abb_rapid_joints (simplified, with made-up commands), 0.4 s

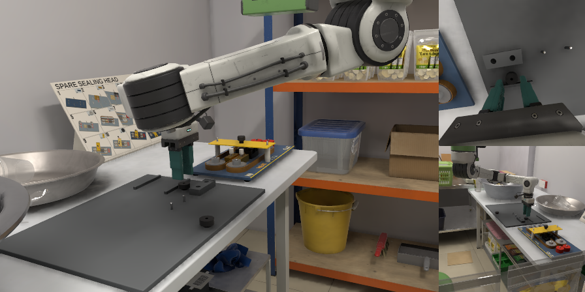R joints -49 76 92 105 -77 -91 -57, 756 -44 55, 0 -1 -100, -1 100 -1, 35. Torso joints 316. Base. Camera 206 779 348, 46 -86 -23, -88 -47 -4
MoveAbsJ [-48.8,76.4,91.9,104.8,-76.5,-91.3,-56.9], v10, fine, tool0;
g_MoveTo 35.1;
Set_torso [315.9];
Set_base [0.0,0.0,0.0];

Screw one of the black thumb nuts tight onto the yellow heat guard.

MoveAbsJ [-49.0,74.2,93.9,103.9,-73.9,-89.8,-56.1], v80, fine, tool0;
